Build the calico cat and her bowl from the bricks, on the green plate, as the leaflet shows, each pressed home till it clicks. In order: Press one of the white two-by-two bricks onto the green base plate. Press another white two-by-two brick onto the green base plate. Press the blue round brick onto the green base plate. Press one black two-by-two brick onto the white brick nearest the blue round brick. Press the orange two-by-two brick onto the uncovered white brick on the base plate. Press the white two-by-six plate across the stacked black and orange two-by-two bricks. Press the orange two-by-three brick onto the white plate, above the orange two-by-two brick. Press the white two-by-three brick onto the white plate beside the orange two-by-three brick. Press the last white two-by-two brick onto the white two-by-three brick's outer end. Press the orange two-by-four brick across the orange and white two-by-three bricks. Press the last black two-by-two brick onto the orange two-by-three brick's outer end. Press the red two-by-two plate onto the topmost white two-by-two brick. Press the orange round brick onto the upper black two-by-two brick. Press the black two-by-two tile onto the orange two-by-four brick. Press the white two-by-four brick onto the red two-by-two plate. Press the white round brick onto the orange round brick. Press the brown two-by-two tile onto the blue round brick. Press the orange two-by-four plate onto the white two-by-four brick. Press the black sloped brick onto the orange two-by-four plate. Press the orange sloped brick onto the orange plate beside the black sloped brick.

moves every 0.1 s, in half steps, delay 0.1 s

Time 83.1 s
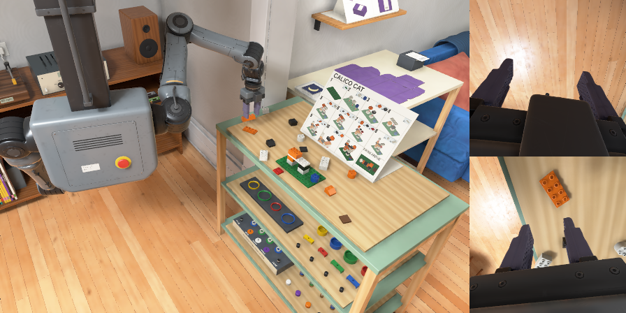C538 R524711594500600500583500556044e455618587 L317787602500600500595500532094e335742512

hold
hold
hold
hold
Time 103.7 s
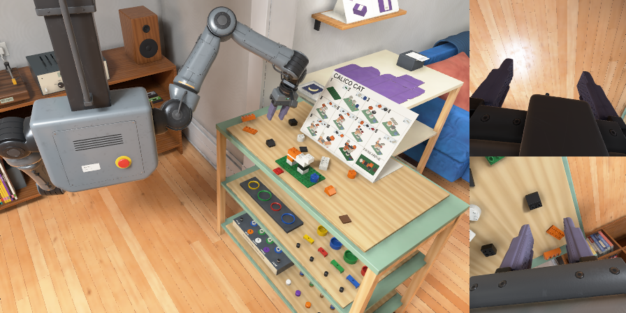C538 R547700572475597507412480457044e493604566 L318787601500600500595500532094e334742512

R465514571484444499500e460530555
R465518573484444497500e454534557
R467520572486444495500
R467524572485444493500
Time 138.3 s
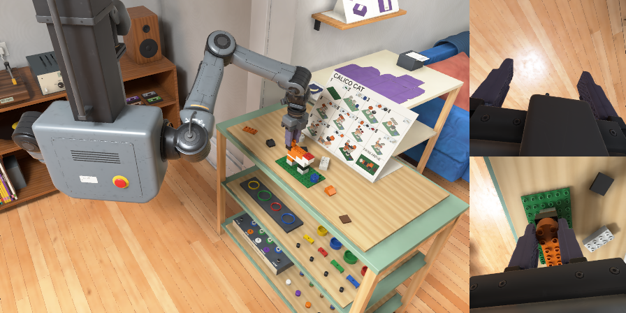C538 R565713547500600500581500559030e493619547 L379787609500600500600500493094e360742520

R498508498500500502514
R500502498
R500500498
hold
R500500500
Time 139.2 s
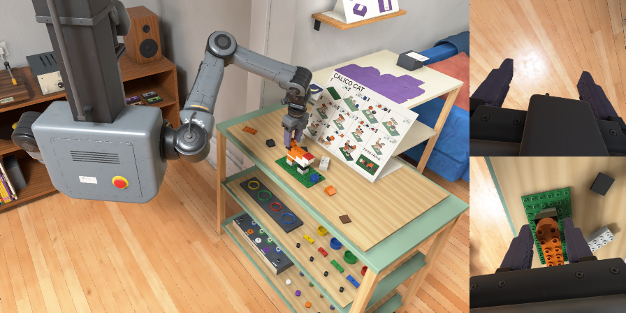C538 R565713547499600501581500559044e494619547 L379787608500600500600500493094e360742520

R509464509500508500500
R526458528500522500500
R541462547500536500503
R552484559500546500500
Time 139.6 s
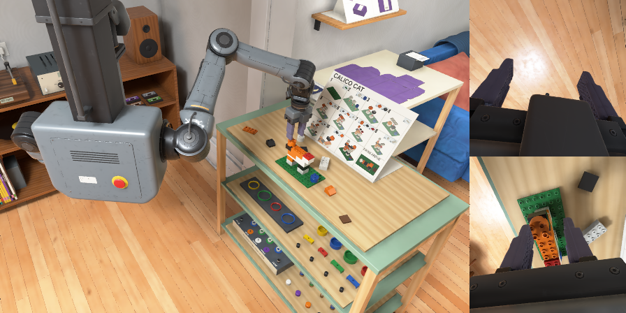C538 R569706551499600500588500548044e496615544 L378787608500600500600500493094e360742520

R557512564500550498500
R552546559500546498500
R541572547500538500500e560542498
R526580528500526500500e542542503
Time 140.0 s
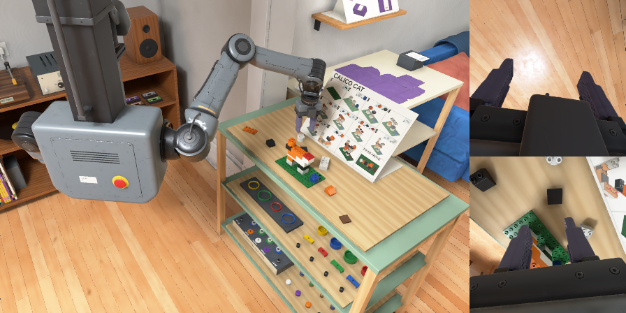C538 R580711565500600500599500515047e509618541 L379787608500600500600500493094e360742520

R513572515500512500500
R504554506502504500500
R500534502
R500516500500500498500
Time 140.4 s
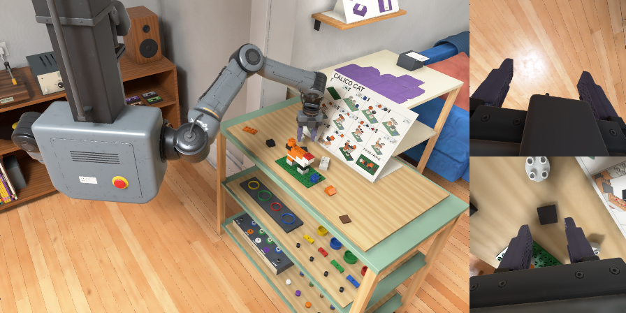C538 R583725568499600500600501506047e516626542 L378787608500600500600500493094e360742520

hold
hold
R500516500
R500530500
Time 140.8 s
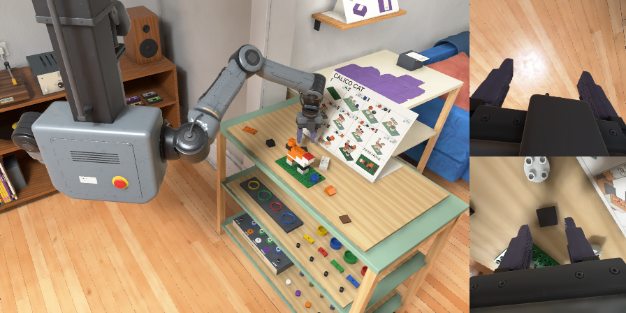C538 R583726568500600500600500506047e515628543 L379787608500600500600500493094e360742520

R500538500
R500538500
R500532500
R500520500
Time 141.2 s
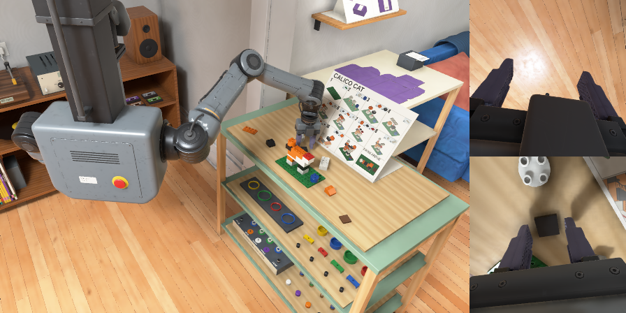C538 R583734568500600500600500506047e517632545 L379787608500600500600500493094e360742520

R500510500
hold
hold
R500500502500500500472
hold
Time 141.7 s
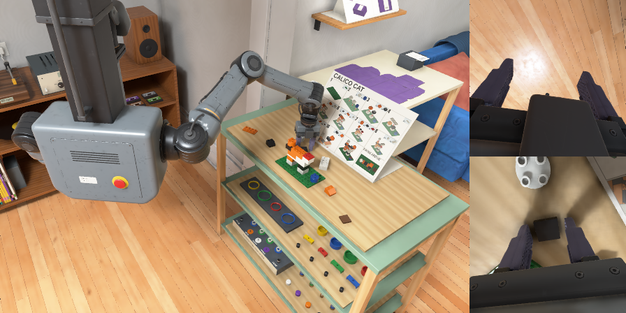C538 R583736568500600500600500506047e517634545 L379787608500600500600500493094e360742520

R500502500
hold
hold
hold
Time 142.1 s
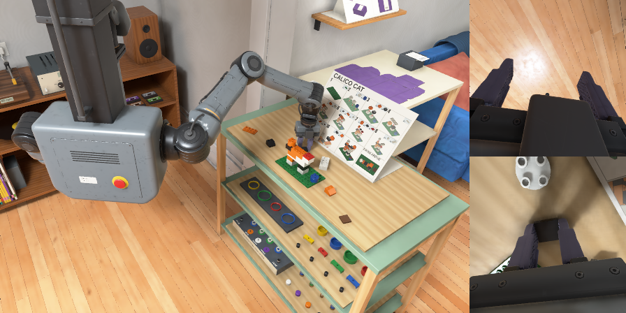C538 R583737568500600500600500506031e517634545 L379787608500600500600500493094e360742520

hold
hold
R500482500
R500460498
R498436494500498500500
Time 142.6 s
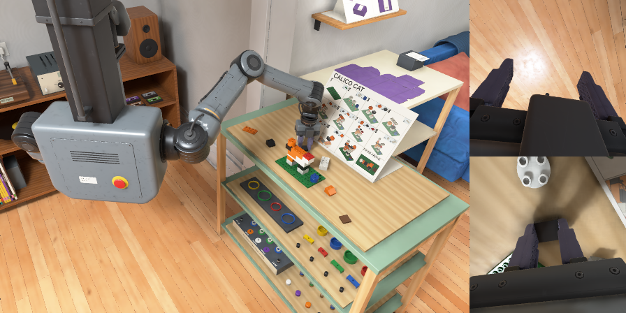C538 R583734568500600500600500506030e517633545 L378787608500600500600500493094e360742520

R495420488500494500500
R491410479500486500500
R487408463500480502500
R480420445500472502500e467448482
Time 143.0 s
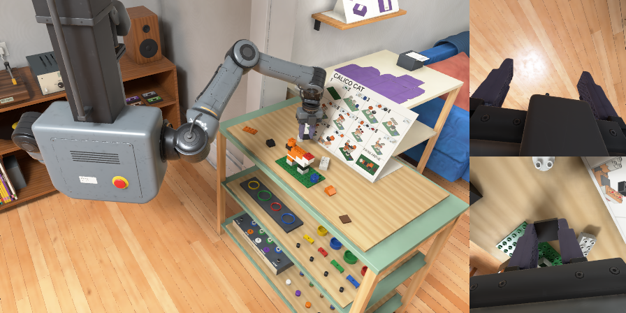C538 R581715564501600501599499514030e512623542 L379787608500600500600500493094e360742520

R475436430498464500500e459458491
R468464416498456500500e456478505
R466492410498452500500e463498515
R473520426498460500500e479514519
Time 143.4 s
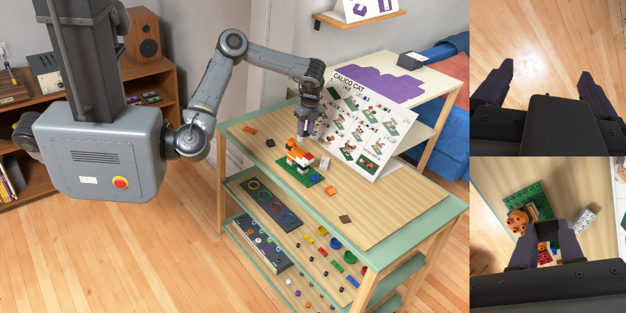C538 R575704547500600501591499542030e503614541 L379787608500600500600500493094e360742520

R480536447498472500500
R490536471498484500500
R497528488
R500516498500498500500
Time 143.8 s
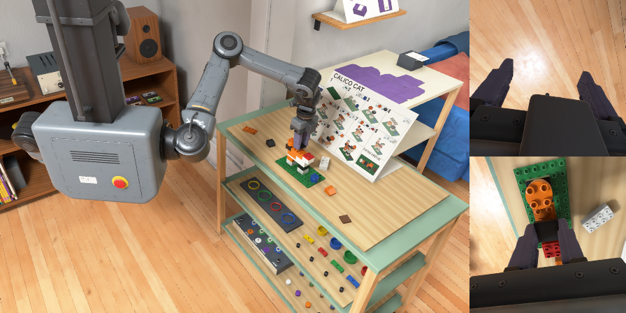C538 R572710537500600499581500558030e500618545 L378787608500600500600500493094e360742520

R500504500
hold
hold
R500506500
R500512500
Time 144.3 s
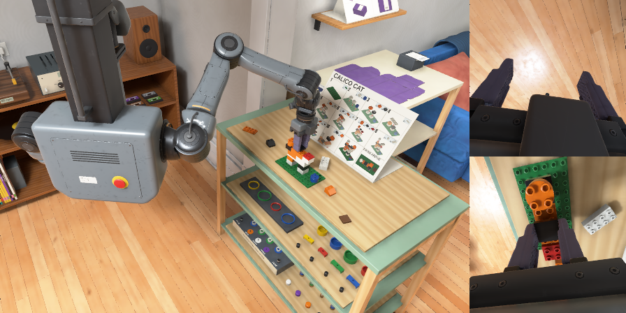C538 R572712537500600500581500559030e500619545 L379787608500600500600500493094e360742520

R498512498
R498508500
R498510500
R496514498
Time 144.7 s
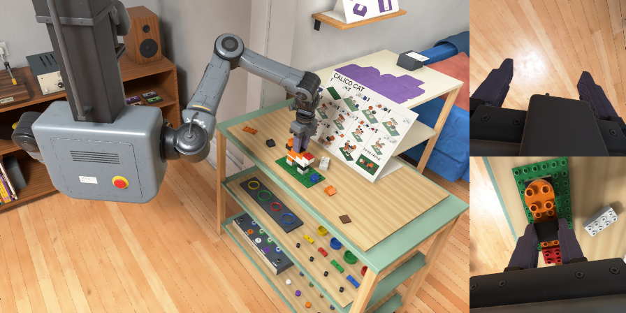C538 R572713537501600500581500559030e500620546 L379787608500600500600500493094e360742520

R496516498
R494518498
hold
R494516498500500502500
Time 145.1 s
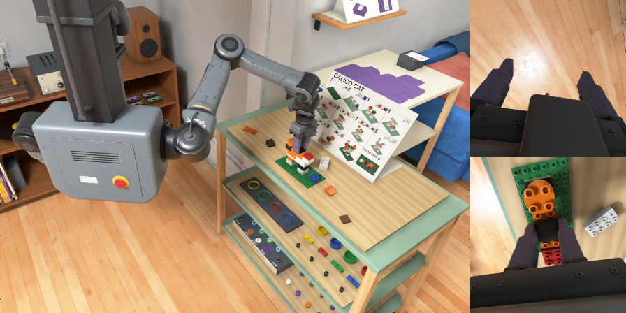C538 R572714537501600500581499559030e500621546 L379787608500600500600500493094e360742520

hold
hold
R496508498500500502514
R498500500
R500500500
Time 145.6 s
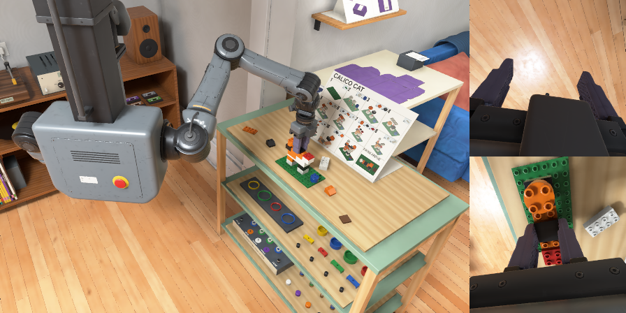C538 R572714537500600499581500559030e501621546 L379788608500600500600500493094e360742520

hold
R500498500
hold
R500500500
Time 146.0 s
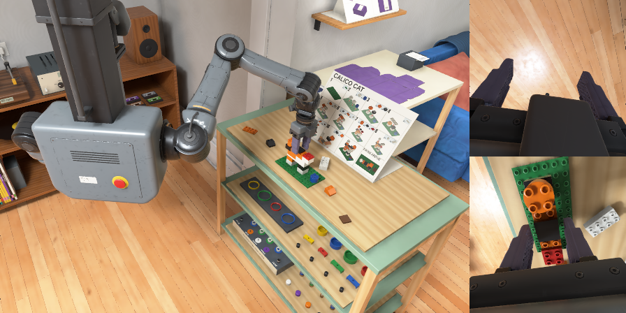C538 R572714537500600500581500559044e501621546 L379787608500600500600500493094e360742520

hold
hold
hold
R506482502500506500500
R512468503500512500500
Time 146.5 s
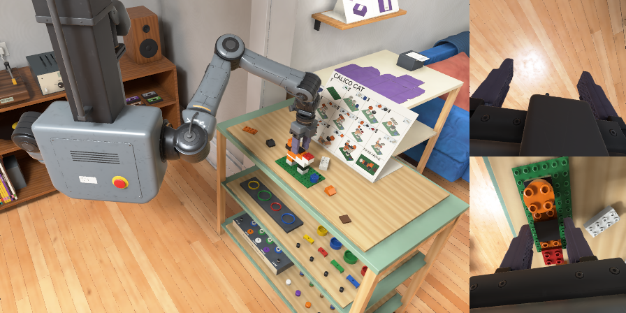C538 R572714537500600500581500559044e501621546 L379787608500600500600500493094e360742520

R526468504500526500500
R543476507500542500500
R553488510500550500500e544484467
R555500510500554500500e550490465
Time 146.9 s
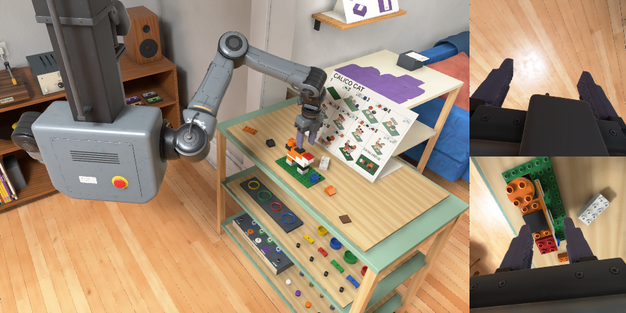C538 R577708538500600500591501541044e505617542 L378787608500600500600500493094e360742520

R555510510502554500500
R557518510502554498500
R557532510500556498500
R553546512500554500500
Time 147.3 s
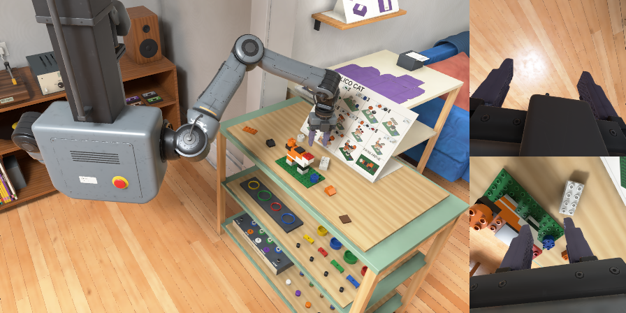C538 R590709541500600500600500501044e517616534 L379787608500600500600500493094e360742520

R543556509500542500500
R530560504500528498500
R514550503500514498500
R504534502502506500500
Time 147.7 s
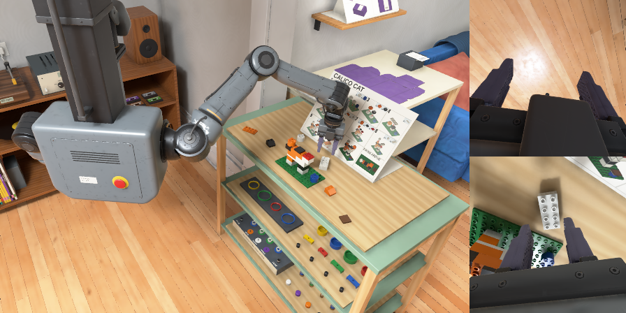C538 R600721543500600500595500469044e528624531 L379787608500600500600500493094e360742520

R500518500
hold
hold
hold
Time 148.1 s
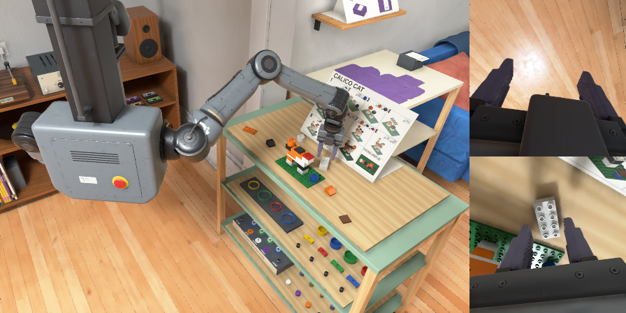C538 R600726543500600501594501466044e530626531 L379787608500600500600500493094e360742520

R500512500
R500526500
R500534500
R500534500
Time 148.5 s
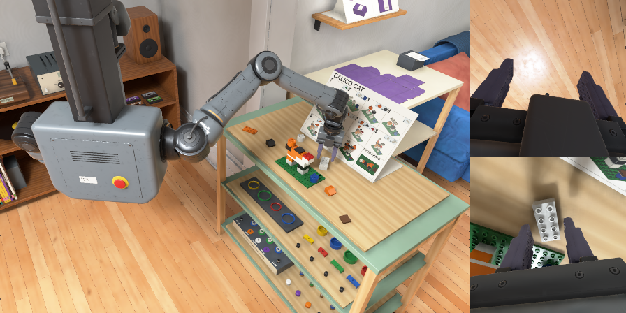C538 R600729543500600501594501466044e530628532 L379787608500600500600500493094e360742520

R500528500
R500520500
hold
hold
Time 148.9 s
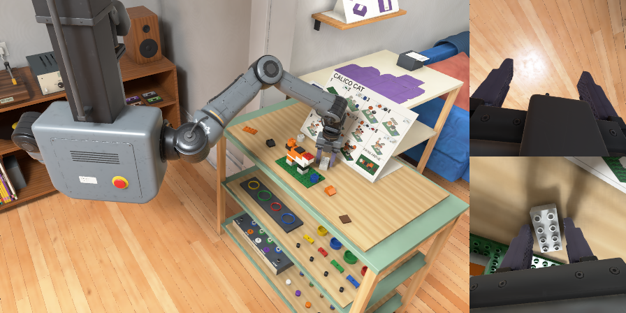C538 R600735543499600501594501466044e531632533 L379787608500600500600500493094e360742520

R500500500500500498474
hold
R500502500
hold
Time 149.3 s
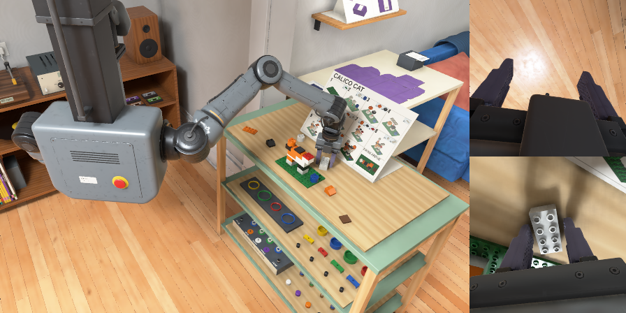C538 R600735543500600501594500466044e531632533 L379787608500600500600500493094e360742520

hold
hold
hold
hold
R500480500
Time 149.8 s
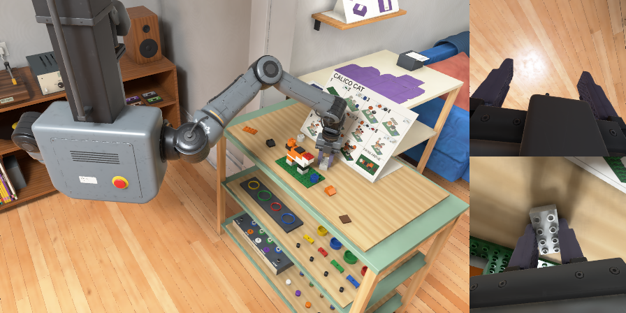C538 R600736543500600500594500466030e531632533 L379787608500600500600500493094e360742520

R498454498
R492428497500506500500e481448485
R485412489498514502500
R470404478498524502500
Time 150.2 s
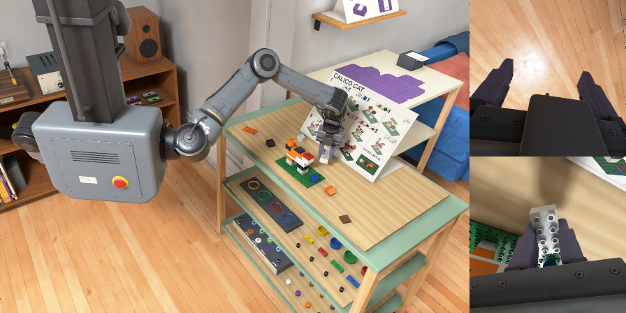C538 R599723542500600501593500463030e528625532 L379787608500600500600500493094e360742520

R454406467500536500500
R439424458500548500500
R431452453500554500500
R437486456500548500500
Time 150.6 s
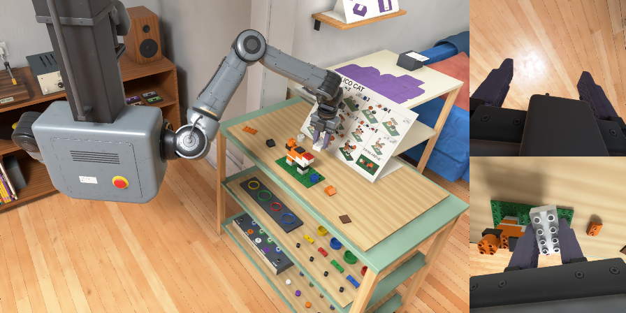C538 R588705534501600501577500437030e516609528 L379787608500600500600500493094e360742520

R450512465498538502500
R473524480498524502500
R489526493500510500500
R498518498
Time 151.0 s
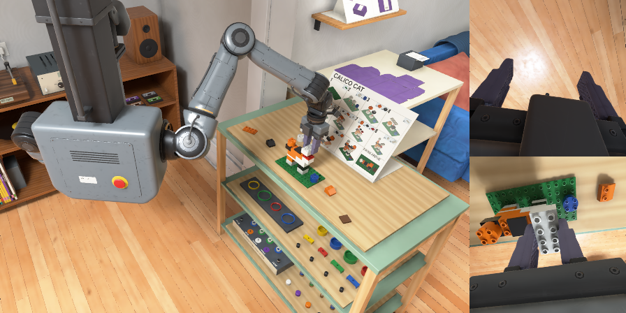C538 R579707528500600500560500420030e508604529 L378787608500600500600500493094e360742520

hold
hold
hold
R498502500
R498504500
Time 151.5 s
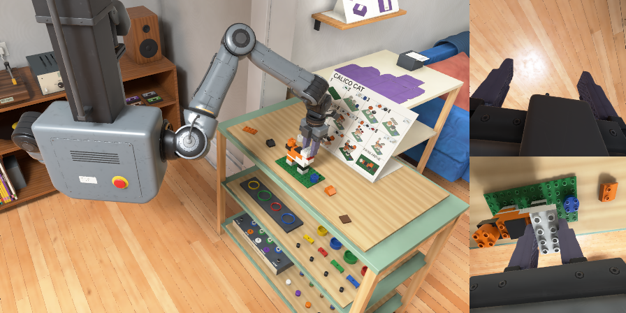C538 R579709527501600501559500420030e508605529 L379787608500600500600500493094e360742520

R498506500
R498508498
R500510498
R500508500
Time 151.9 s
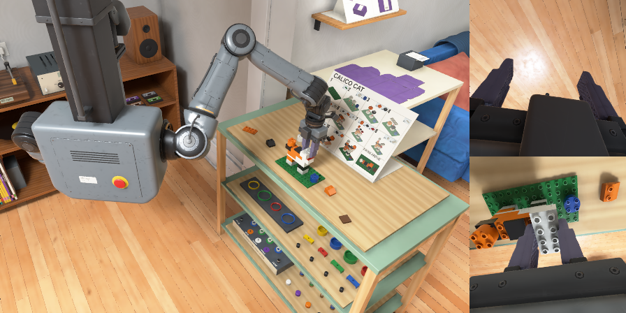C538 R578710527501600500559500420030e508606530 L379787608500600500600500493094e360742520

R498510500
R496514500
R494518500
R494518500
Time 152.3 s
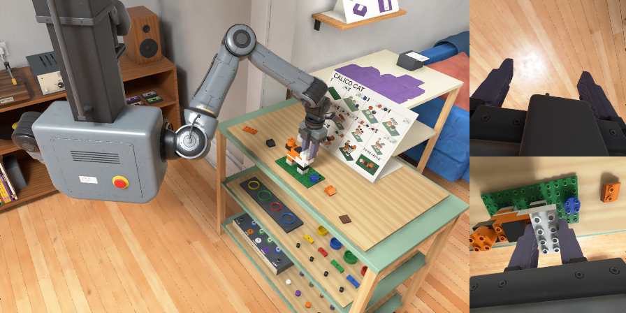C538 R578712527501600500559500420030e509606530 L379787608500600500600500493094e360742520

hold
hold
R496510500500500500514
R498502500
R500500500e503494492
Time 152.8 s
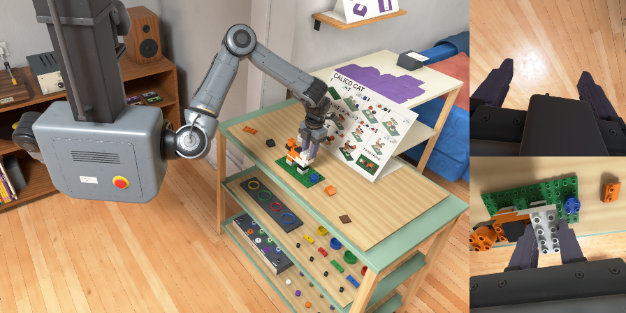C538 R578712527501600500559500420030e509606530 L379788608500600500600500493094e360742520

Re503494492
hold
hold
hold
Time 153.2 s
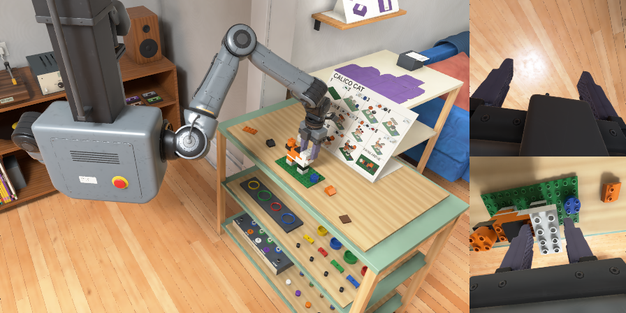C538 R579712527501600500559500420044e509606529 L379787608500600500600500493094e360742520

hold
R500480500
R500462504500502500500
R502460528500510500500
R504468558500520502500
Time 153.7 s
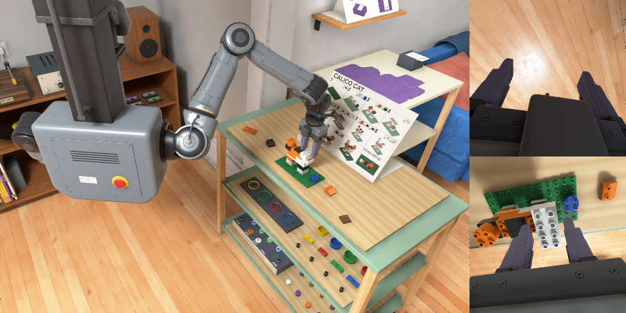C538 R578707528501600500559500419044e507604528 L379787608500600500600500493094e360742520

R506486586500526502500
R507504602500532500500
R505514608500536500500
R505520608500536500500
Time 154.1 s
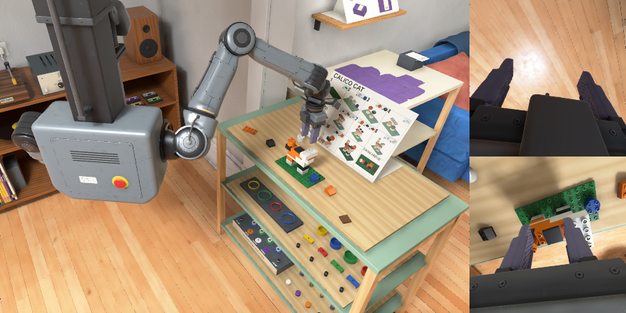C538 R580704545500600500542500409044e508604528 L379787608500600500600500493094e360742520

R507528606500534500500
R507534604500534500500
R507542600502532500500
R506552592502530500500
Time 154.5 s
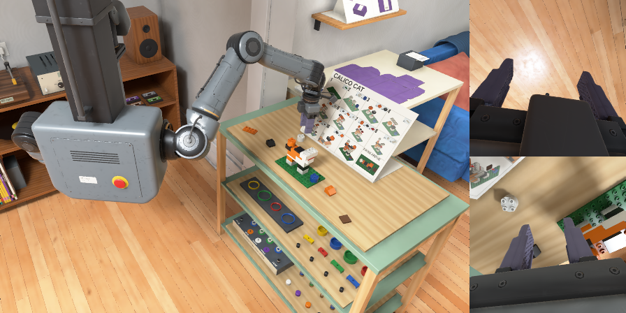C538 R581710569500600499516499401044e515612531 L379787608500600500600500493094e360742520

R505558570500524500500
R503556546500516500500
R502546524502508498500e505538522
R501532508e499526518
